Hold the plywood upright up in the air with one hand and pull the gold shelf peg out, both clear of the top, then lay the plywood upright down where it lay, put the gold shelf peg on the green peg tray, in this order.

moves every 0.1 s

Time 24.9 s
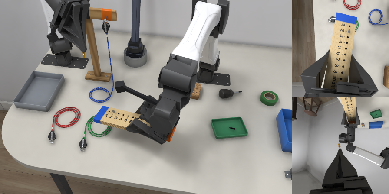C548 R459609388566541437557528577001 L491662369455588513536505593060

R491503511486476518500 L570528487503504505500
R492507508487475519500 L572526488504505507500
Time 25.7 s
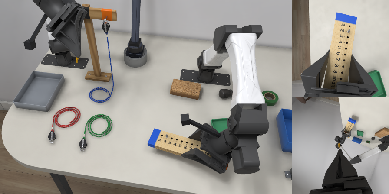C548 R455615390572552454513555583001 L531678357452586518535500594060

R492504508487474517500 L542540489
R492503508486474517500 L525544496
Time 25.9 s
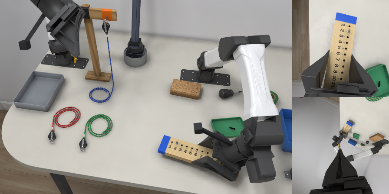C548 R454615391572554457504559581001 L537682355451585518535500594060

R492504508487474517500 L512539502
R491505507487475517500 L503530504501503502500
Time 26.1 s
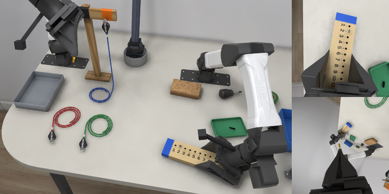C548 R452616391572558461490564576001 L540689355450584522536498593060

R492504506488477515500 L500521503
R493503504489479514500 L499515504501501501515
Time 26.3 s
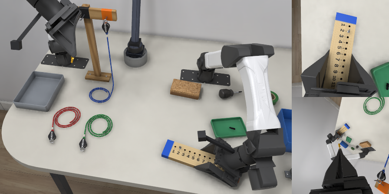C548 R451616392571561464479567571001 L540690355449584521537499593060

R493501503490483511500 L500512503501501501500
R494500501492487509500
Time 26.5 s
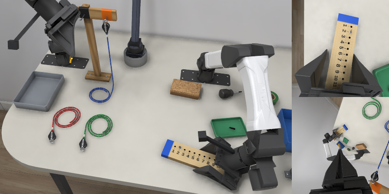C548 R450617392570563467470568567001 L539690354448583519536501593075

hold
hold
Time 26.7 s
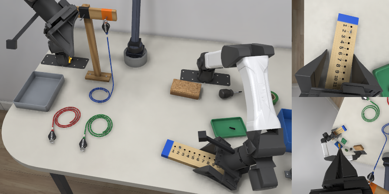C548 R450617392570564468466569564001 L539690354448583519536501593075

hold
hold
